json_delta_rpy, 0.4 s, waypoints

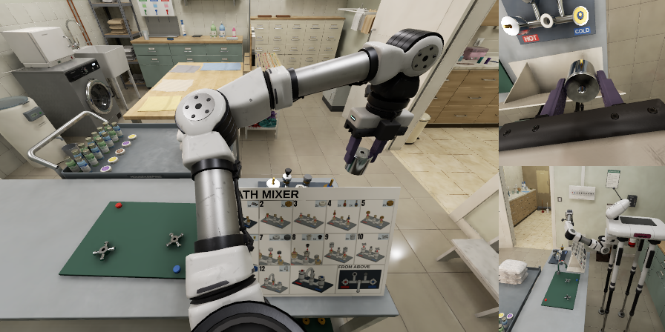R 622 -273 1164, -1 0 -100, 7 -100 0, 47. Base. Camera 254 -1 1461, 75 0 -66, 0 -100 0

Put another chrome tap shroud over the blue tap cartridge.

{"arm": {"position": {"x": 93.8, "y": -11.5, "z": -128.5}, "rotation": {"roll": -0.2, "pitch": -0.4, "yaw": -3.1}, "grip": 0.34}, "base": {"forward": 0.1, "left": 0.1, "turn_left": 0.0}}
